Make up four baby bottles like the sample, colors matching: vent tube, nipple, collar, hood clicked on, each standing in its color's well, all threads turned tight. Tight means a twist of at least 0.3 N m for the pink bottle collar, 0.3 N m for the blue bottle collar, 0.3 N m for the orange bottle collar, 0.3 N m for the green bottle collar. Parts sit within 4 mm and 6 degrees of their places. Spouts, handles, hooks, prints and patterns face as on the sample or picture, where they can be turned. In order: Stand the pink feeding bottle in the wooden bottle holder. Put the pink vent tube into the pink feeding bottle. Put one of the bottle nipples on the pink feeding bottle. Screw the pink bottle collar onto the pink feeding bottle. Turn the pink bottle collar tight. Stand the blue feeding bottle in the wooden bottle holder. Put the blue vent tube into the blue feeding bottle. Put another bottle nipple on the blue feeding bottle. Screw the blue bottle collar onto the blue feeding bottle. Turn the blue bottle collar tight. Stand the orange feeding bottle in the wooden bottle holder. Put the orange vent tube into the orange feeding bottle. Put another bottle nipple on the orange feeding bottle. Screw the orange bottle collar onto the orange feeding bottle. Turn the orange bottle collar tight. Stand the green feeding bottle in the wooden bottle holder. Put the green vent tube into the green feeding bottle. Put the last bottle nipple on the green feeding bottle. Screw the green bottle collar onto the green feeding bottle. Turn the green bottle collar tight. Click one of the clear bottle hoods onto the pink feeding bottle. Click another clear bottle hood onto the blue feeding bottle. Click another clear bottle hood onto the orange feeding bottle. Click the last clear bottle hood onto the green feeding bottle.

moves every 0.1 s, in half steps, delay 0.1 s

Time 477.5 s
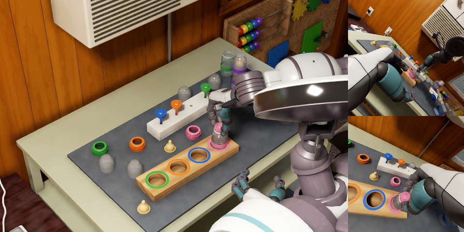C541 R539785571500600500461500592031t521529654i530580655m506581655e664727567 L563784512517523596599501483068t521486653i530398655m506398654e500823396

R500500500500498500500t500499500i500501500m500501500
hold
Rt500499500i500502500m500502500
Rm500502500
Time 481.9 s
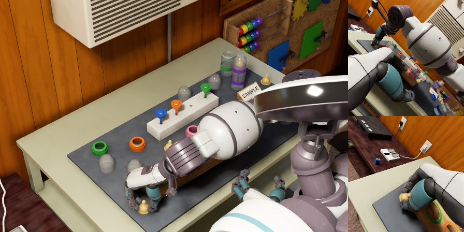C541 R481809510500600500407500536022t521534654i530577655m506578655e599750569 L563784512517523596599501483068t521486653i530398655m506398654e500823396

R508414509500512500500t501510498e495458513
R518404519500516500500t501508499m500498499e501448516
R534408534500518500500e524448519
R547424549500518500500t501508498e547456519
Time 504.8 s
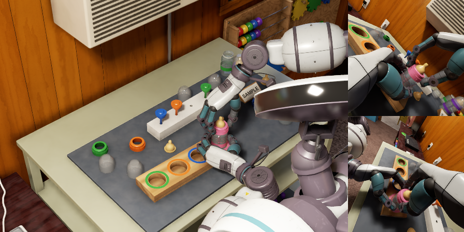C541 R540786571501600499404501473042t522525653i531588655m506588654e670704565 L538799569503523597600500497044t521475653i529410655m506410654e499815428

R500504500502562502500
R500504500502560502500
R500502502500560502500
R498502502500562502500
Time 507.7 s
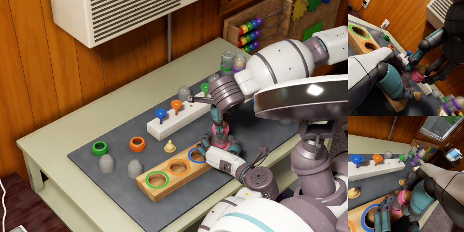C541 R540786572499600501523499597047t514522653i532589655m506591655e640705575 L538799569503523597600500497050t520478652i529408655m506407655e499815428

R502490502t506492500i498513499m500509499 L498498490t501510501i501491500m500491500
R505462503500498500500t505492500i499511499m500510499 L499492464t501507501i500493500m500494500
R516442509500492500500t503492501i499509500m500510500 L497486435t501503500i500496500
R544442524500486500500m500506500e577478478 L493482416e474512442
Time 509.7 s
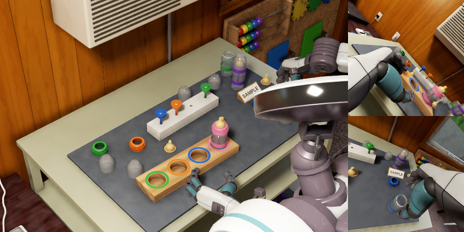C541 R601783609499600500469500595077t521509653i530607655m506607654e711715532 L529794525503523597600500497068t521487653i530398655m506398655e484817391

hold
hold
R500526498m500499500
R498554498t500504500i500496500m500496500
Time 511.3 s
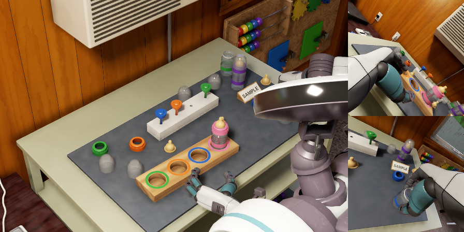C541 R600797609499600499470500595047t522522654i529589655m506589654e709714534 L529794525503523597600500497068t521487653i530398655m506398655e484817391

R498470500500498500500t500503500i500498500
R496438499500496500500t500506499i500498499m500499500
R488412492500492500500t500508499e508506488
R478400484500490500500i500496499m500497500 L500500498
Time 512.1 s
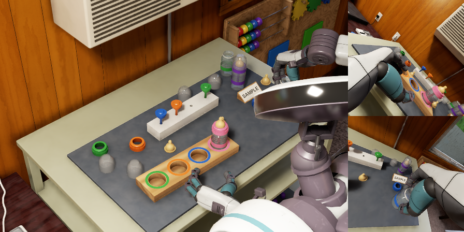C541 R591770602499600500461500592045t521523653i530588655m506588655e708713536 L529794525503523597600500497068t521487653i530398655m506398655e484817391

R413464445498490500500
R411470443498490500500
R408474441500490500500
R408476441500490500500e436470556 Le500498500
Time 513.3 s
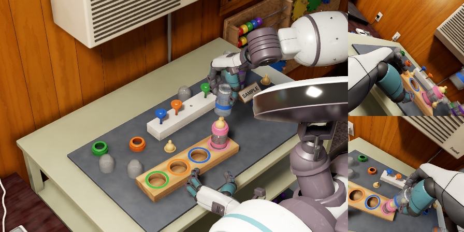C541 R536753567500600499442500581045t522523653i530588655m506588654e662695568 L529794525503523597600500497068t521487653i530398655m506398655e484818391

R434560459500490502500e424504528
R457586472498490502500e451520518
R480602484498490502500e472534514
R495608495500490500500e487544507
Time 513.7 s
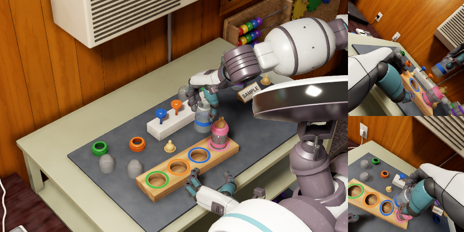C541 R523766559500600499436501577045t522523653i530588655m506588654e650699572 L529794525503523597600500497068t521487653i530398655m506398655e484817391

R500598500500490502500e496540503
R502582502500492502500
R502548500
R502514500
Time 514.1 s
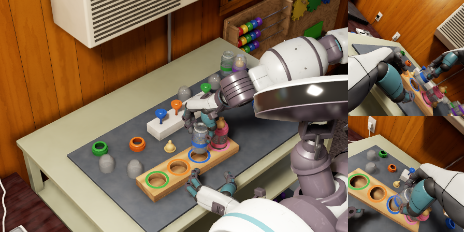C541 R523785558500600500432500573045t522523653i530588655m506588654e649705573 L529794525503523597600500497068t521487653i530398655m506398655e484817391

R500500500
hold
hold
hold
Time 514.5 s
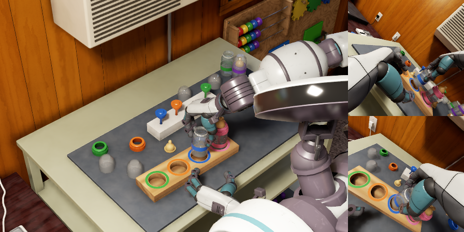C541 R523785558500600500432500573045t522523653i530588655m506588654e649706573 L529794525503523597600500497068t521487653i530398655m506398655e484817391

R500510500502500498500
R498520498503500495500
R498528498
R498528500502500498500
R500528502502500500500
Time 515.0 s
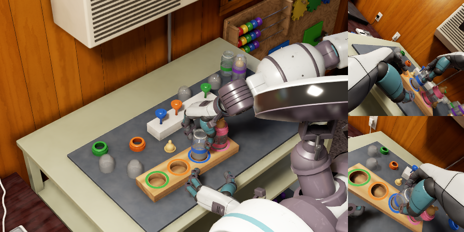C541 R523790558502600501432500573045t522523653i530588655m506588654e646708574 L529794525503523597600500497068t521487653i530398655m506398655e484817391

R502524500
R502520500
R500512500
hold
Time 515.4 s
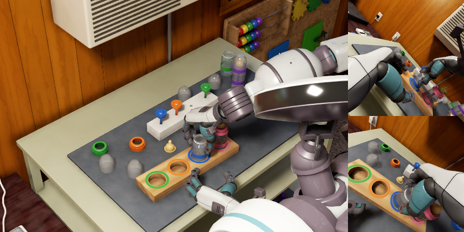C541 R523794558502600502432500573045t522523653i530588655m506588654e646710574 L529794525503523597600500497068t521487653i530398655m506398655e484817391

R500502500e498496500
Re498494500
hold
hold
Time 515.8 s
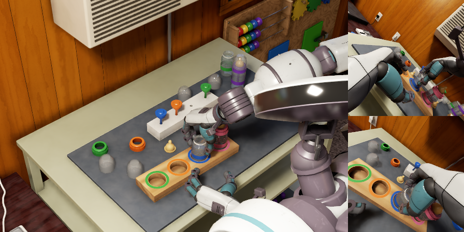C541 R523794558502600502432500573045t522522653i530588655m506588654e646709574 L529794525503523597600500497068t521487653i530398655m506398655e484817391

R500500500500502500500t500505500i500497500
Rt500502500i500499500m500499500
R500502500500502500500t500499500i500501500m500501500
hold
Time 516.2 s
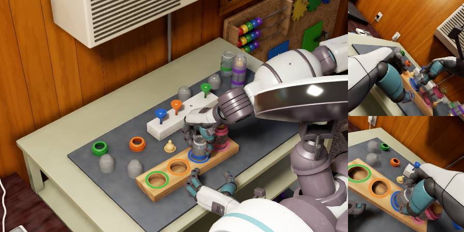C541 R523794558502600502433500574046t522521653i530589655m506588654e645709574 L529794525503523597600500497068t521487653i530398655m506398655e484817391

Rt500499500i500501500m500501500
R500496502t500499500i500501500m500501500
R498472502500498500500t500497500i500503500m500503500
R496444503t500494500i500509500m500509500
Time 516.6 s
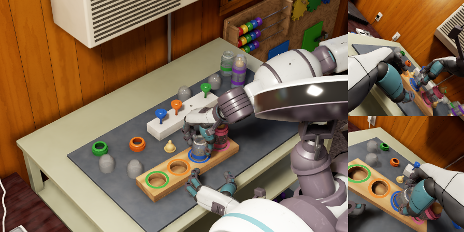C541 R523793559502600502432500574050t521520653i530590655m506590654e646709574 L529794525503523597600500497068t521487653i530398655m506398655e484817391

R491422508e510462498
R484416520498500500500t500498500e502458498
R466428542t500501500e490464502
R451450559498500500500t500502500e475476505
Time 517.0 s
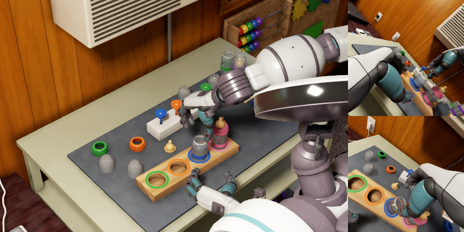C541 R519777563501600501432500573062t521516653i530598655m506598654e646701574 L529794524503523597600500497068t521487653i530398655m506398655e484817391

R441476569e459486509
R436494575e451492510
R438510576500500502500e447502509
R438514576e447508509
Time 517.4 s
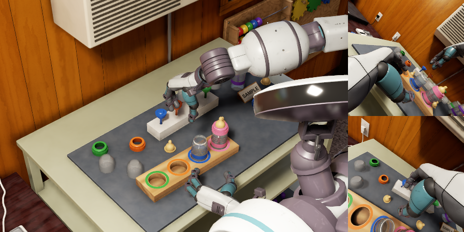C541 R505774580501600500432501573060t522517653i530598655m506598654e636699576 L529794525503523597600500497068t521487653i530398655m506398655e484817391

R438522574500502502500e447510509
R441532569498502502500e442516508
R453538559e454516505
R468544541
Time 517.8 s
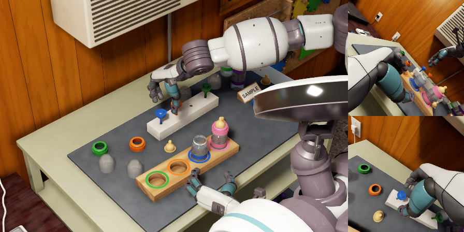C541 R495780592501600499433501574060t522517653i530598655m506598654e625701577 L529794525503523597600500497068t521487653i530398655m506398655e484817391

R484532522
hold
hold
hold
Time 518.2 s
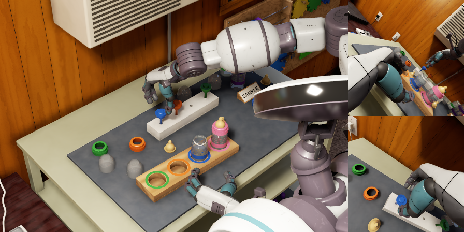C541 R493783595500600500433500574060t522517653i530598655m506598654e623704577 L529794525503523597600500497068t521487653i530398655m506398655e484817391

hold
hold
R498502500
hold
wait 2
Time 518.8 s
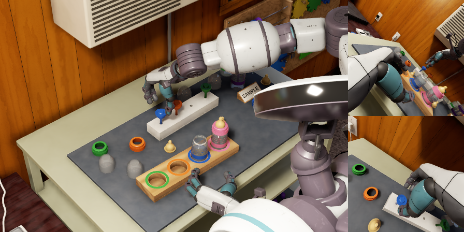C541 R492784595500600500433500574060t522517653i530598655m506598654e623704577 L529794525503523597600500497068t521487653i530398655m506398655e484817391

R500520500t500504500i500496500m500497500
R500538500t500505500i500495500m500495500
R500542500t500505500i500495500m500495500
R500528500t500504500i500495500m500495500
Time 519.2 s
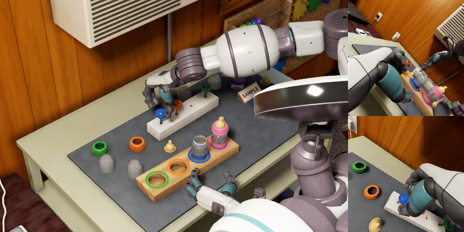C541 R492789595500600500433500574052t522521653i530594655m506594654e622707577 L529794525503523597600500497068t521487653i530398655m506398655e484817391

R500514500t500504500i500495500m500495500
Rt500504500i500494500m500495500
Rt500504500i500494500m500495500
Rt500504500i500494500m500495500
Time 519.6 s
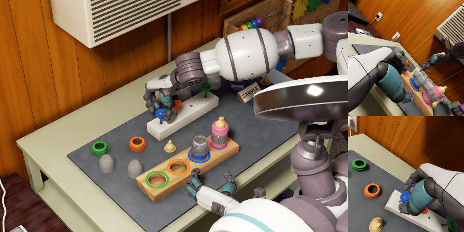C541 R492791595500600500433500574040t522526653i530587655m506588654e622708577 L529794525503523597600500497068t521487653i530398655m506398655e484817391

Rt500504500i500494500m500495500
Rt499505500i500494500m500495500
Rt499505500i500494500m500495500
R500498500t500500499i500499500m500495500
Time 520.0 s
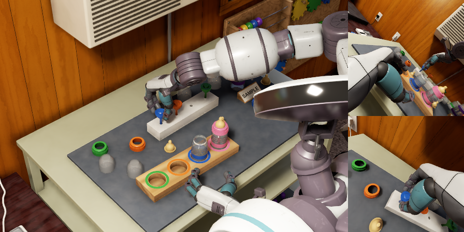C541 R492791595500600500433500574032t521529654i530581655m506582655e622708577 L529794525503523597600500497068t521487653i530398655m506398655e484817391

Rt501504499i500497499m500500499
Rt501508498i500496498m500500499
Rt500507499i500497499m500501500
Rm500499500
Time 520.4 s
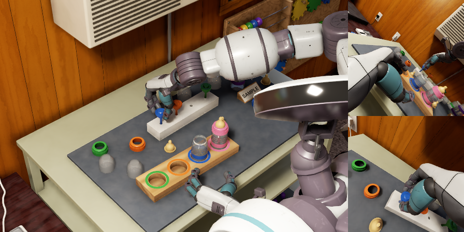C541 R492791595500600500433500574031t521530653i530581655m506582654e622708577 L529794525503523597600500497068t521487653i530398655m506398655e484817391

R500486500e502486500
R500458500i500496499e504476499
R503430495i500495499e512464498
R511418485t501505499e524466497
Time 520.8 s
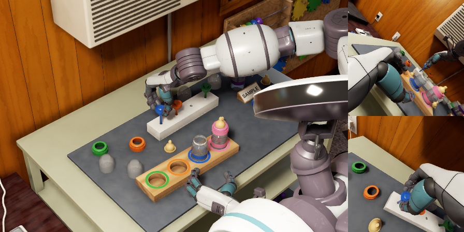C541 R493784595500600500433500574031t521530653i530581655m506582655e623704577 L529794525503523597600500497068t521487653i530398655m506398655e484817391

R526420468e534464495
R545440450e550472494
R553446438e556476493
R559462431500498498500e557484490
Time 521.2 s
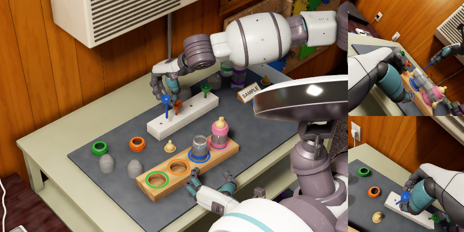C541 R500770585500600500433500574031t521530653i530581655m506582654e632698576 L529794525503523597600500497068t521487653i530398655m506398655e484817391

R559464429e557488490
R559468429e553490489
R561472428e551490487
R562478426e551496487
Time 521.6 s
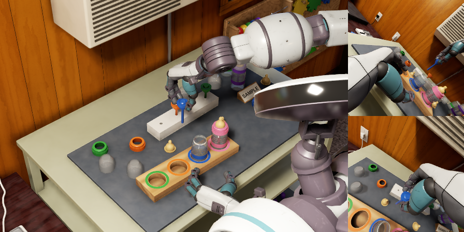C541 R513763571499600501432499573031t521530653i530581655m506582654e643695574 L529794525503523597600500497068t521487653i530398655m506398655e484816391

R557490431e545498489
R546508446498498498500e535502491
R531518463
hold
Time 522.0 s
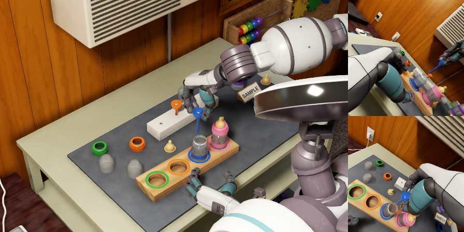C541 R523763559500600500432500573031t521530653i530581655m506582654e651696572 L529794525503523597600500497068t521487653i530398655m506398655e484817391

hold
R498500502500500500500
R500500500
hold
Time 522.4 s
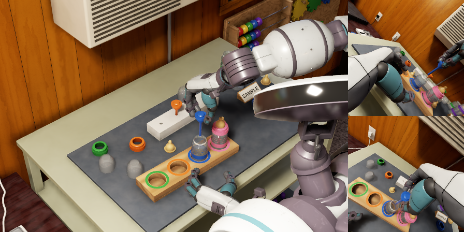C541 R523764558500600500432500573031t521530653i530581655m506582654e651696572 L529794525503523597600500497068t521487653i530398655m506398655e484817391

R500518500
R500548500
R498574498
R498586500e489530506
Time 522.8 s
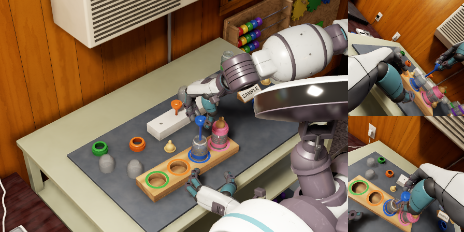C541 R523772558500600500432500573031t521530653i530581655m506582654e650700572 L529794525503523597600500497068t521487653i530398655m506398655e484817391

R500578500
R502556500
R502534498
R500520500
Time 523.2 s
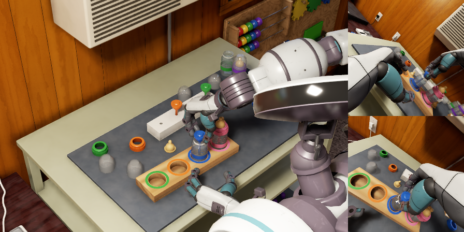C541 R523784558500600500432500573031t521530653i530581655m506582654e649705573 L529794525503523597600500497068t521487653i530398655m506398655e484817391

R500512498
hold
hold
Rt502505500m500498499
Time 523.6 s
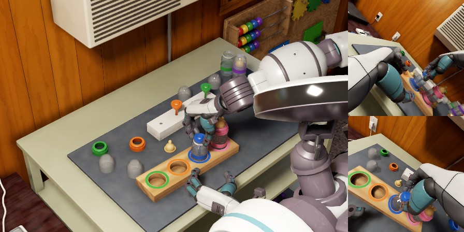C541 R523786558500600500431500573031t521530653i530580655m506582654e649706573 L529794525503523597600500497068t521487653i530398655m506398655e484817391

hold
Rt501503500i500498500m500499500
R500502500500498500500t499500499i500501500m500501500
hold
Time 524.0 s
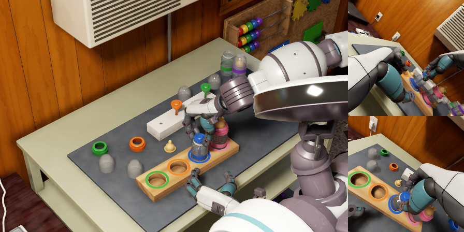C541 R523786558500600500431500572032t521529653i530581655m505582654e649706573 L529794525503523597600500497068t521487653i530398655m506398655e484817391

Rt500499500i500501500m500501500
R498500502t500499500i500501500m500502500
Rt500498500i500501500
R500500500t500495500i500505500m500505500
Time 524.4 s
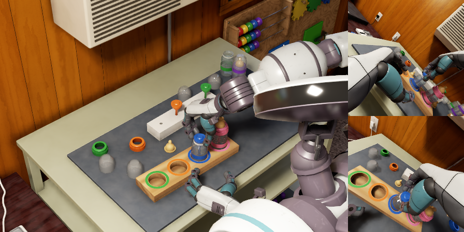C541 R523786558500600500431500572035t521528653i530582655m505584654e649706573 L529794525503523597600500497068t521487653i530398655m506398655e484817391

Rt500492500i500511500m500509500
R500486500500496500500t500491500i500512500m500511500
R496460503500490500500t500495500
R486444509500482500500t500499500e509468496
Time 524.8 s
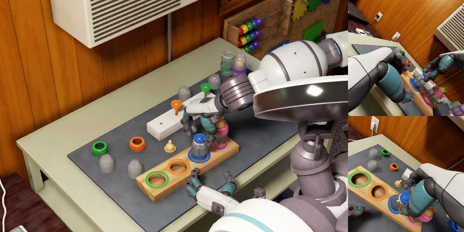C541 R522783558500600500429500570055t521519653i530595655m505595654e650705573 L529794525503523597600500497068t521487653i530398655m506398655e484817391

R471446518500472500500
R457462529500464500500
R447482538498462500500
R441504541498462500500
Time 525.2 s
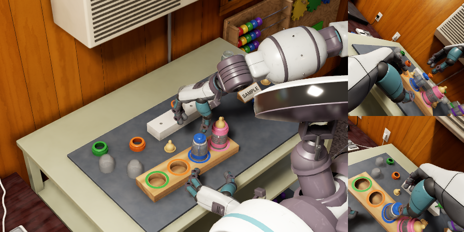C541 R513774565500600500413500549056t521519653i530596655m505596654e648700573 L529794525503523597600500497068t521487653i530398655m506398655e484817391

R441522541500464500500e462498512
R448538535500464502500e461504510
R459550529500464502500e465512509
R470560523498462502500e467520509 Le498494498
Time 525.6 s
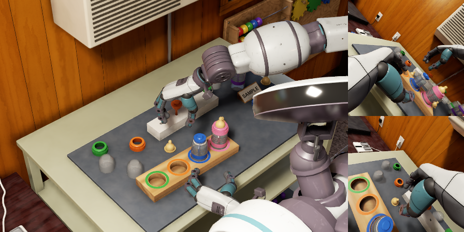C541 R504781571500600500404500527056t521520653i530596655m505596654e639700575 L529794525503523597600500497068t521487653i530398655m506398655e484818392

R481572516498462500500e469526507
R486566511500466502500 Le500492498
R495564503500470502500
R500546500500478500500e486522503
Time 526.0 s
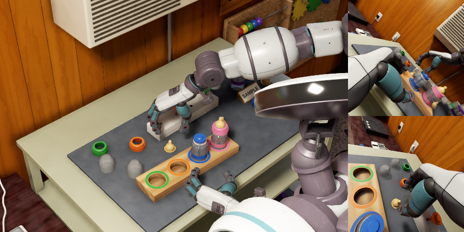C541 R501795573501600499400501502056t521520653i530596655m505596654e634707576 L529795525503523597600500497068t521487653i530398655m506398655e484817391

R498514500
hold
hold
R500500500
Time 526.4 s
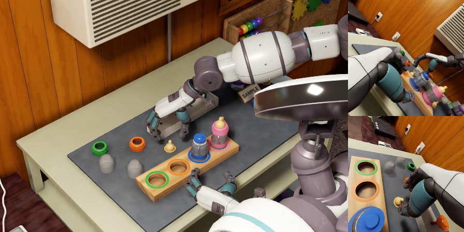C541 R500797573500600499400500498056t521520653i530596655m505596654e633707576 L529794525503523597600500497068t521487653i530398655m506398655e484816391

R500514500t500504500i500496499m500497500
R502538500t500506500i500494499m500495500
R502554498i500495500
R502554500t500504500i500496500m500495500e490520502
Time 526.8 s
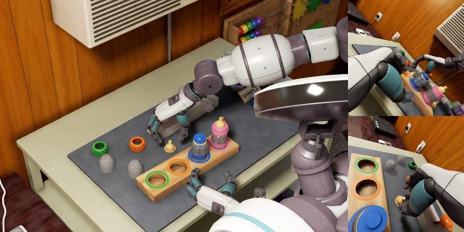C541 R501805573501600499400501498045t521525653i530590654m505592654e632710577 L529794525503523597600500497068t521487653i530398655m506398655e484816391

R502542500t500503500i500496500m500495500e492510502
R500526500t500503500i500496500m500495500
R498510500t500503500i500496500m500495500
Rt500504500i500496500m500495500
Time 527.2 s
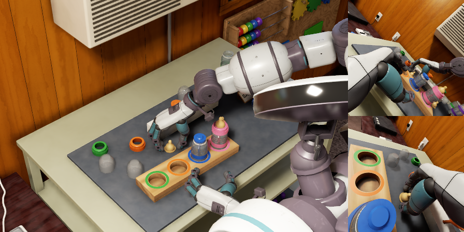C541 R501809573501600499400501498038t521527653i530586654m505586654e630712577 L529794525503523597600500497068t521487653i530398655m506398655e484817391

Rt500504500i500496500m500495500
Rt500505500i500496500m500495500
R500504500t500505500i500496500m500495500
Rt500506500i500496500m500495500
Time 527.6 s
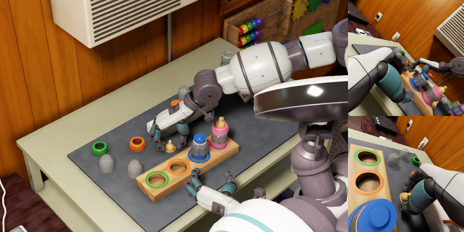C541 R501809573501600499400501498031t521529654i530581654m505579654e630712577 L529794525503523597600500497068t521487653i530398655m506398655e484817391

R500502500t500507500i500496500m500495500
Rt500508499i500496500m500495500
R498502500t500508499i500496500m500495500
Rt500503499i500495500m501500500
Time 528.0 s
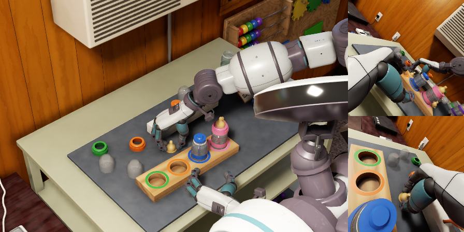C541 R501809573501600499400501498022t521532654i530576655m505575655e631712577 L529794525503523597600500497068t521487653i530398655m506398655e484817391

Rt500504499i500499500m500499499
Rt501508499i500498499m500498499
R500486500500502500500
R502456500500508500500
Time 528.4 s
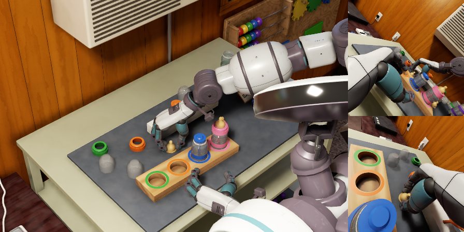C541 R501808573501600499400501499021t521534654i530576655m505575655e631712577 L529794525503523597600500497068t521487653i530398655m506398655e484817391

R507424494500516500500i499496499m501496499
R520402486500524500500e543458493
R534398479500528500500e553456489
R547406470500528500500e562464485
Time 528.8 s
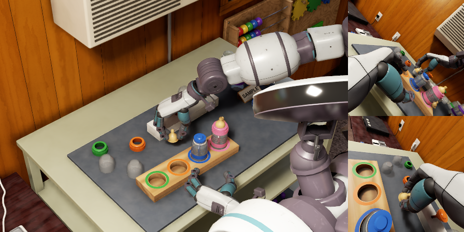C541 R505791570500600499401500514021t522534654i530576655m506575655e639704575 L529794525503523597600500497068t521487653i530398655m506398655e484817391

R557418462500528500500e570474481 Le500498500
R568430455500528500500e571482479
R570452455500528498500e567492480
R561476461500524498500e554498483
